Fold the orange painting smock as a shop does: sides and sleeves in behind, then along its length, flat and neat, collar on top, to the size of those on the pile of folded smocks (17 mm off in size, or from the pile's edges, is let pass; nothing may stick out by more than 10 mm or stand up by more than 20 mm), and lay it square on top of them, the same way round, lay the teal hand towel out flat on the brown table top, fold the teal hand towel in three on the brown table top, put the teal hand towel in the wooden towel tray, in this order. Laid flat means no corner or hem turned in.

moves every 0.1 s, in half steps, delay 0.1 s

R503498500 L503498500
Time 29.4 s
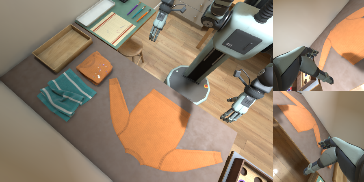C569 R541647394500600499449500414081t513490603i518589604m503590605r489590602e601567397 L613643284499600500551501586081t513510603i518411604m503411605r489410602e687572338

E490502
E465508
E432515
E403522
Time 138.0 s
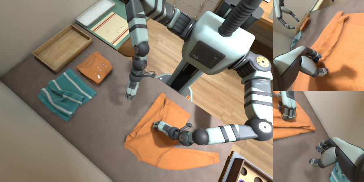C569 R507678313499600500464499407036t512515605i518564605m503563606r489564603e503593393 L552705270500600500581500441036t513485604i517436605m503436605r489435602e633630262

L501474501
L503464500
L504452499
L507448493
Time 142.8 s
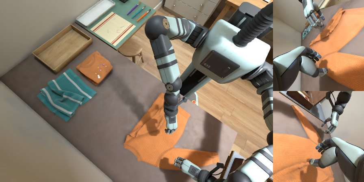C569 R558681270500600499519498402036t512515605i518564605m503563606r489564603e527594350 L572686223496600501584504446036t513485604i517436605m503436605r489435602e644620250

R571506444497478500500 L497504494
R568508444497480500500 L497504494
R567510442497480500500 L496504496
R565512441499480501500 L497506497
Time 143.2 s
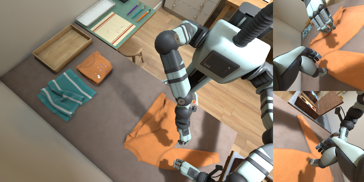C569 R575683255501600497537497407036t512515605i518564605m503563606r489564603e539599333 L570688221496600501584504446036t513485604i517436605m503436605r489435602e640621252

R565514441497480500500e552540445 L497508497
R564518442497482500500e551548449 L499512499
R557524446497482500500 L499518501
R550530453497482500500 L500520503
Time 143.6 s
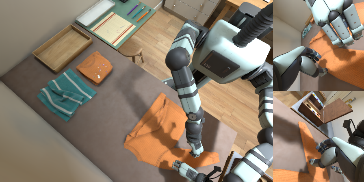C569 R587687243501600497548497413036t512515605i518564605m503563606r489564603e548605324 L570690220496600501584504446036t513485604i517436605m503436605r489435602e638623252

R537536466499486501500 L500524503
R524538479500490500500 L501526504
R513530487499492499500 L500522506
R506520494 L500514506
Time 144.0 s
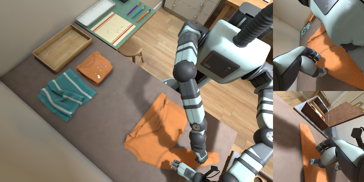C569 R594695235501600497557497418036t512515605i518564605m503563606r489564603e558615317 L570696220496600501584504446036t513485604i517436605m503436605r489435602e637626252

R503508500 L500506506
hold
hold
hold
hold
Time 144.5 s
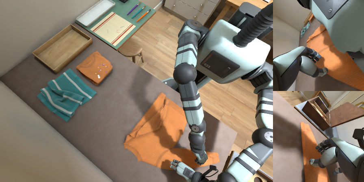C569 R595697234501600496558496418036t512515605i518564605m503563606r489564603e559618316 L570697220496600501584504446036t513485604i517436605m503436605r489435602e637628252

R497498503
L500496506
hold
R499498504
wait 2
R500502503 L501502504
R500506503 L501506504t500499500
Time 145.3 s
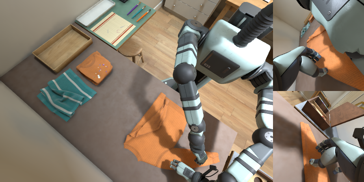C569 R594697235501600496558496418036t512515605i518564605m503563606r489564603e559618316 L570697220496600501584504446036t513485604i517436605m503436605r489435602e637627252

R500514500 L500514503
R500520500 L499518501
R500524500 L499522501
R500522500 L499524501r500501500
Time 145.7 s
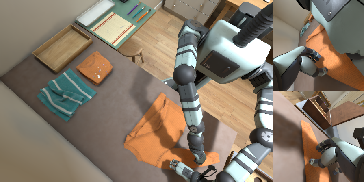C569 R594700234501600496558497418036t512515605i518564605m503563606r489564603e559620315 L570700220496600501584504446036t513485604i517436605m503436605r489435602e635630253

R500522500 L500522503
R500520500499498501500 L500520503
R500516500 L500514503e482522510
R500510500 L499510504e482520510
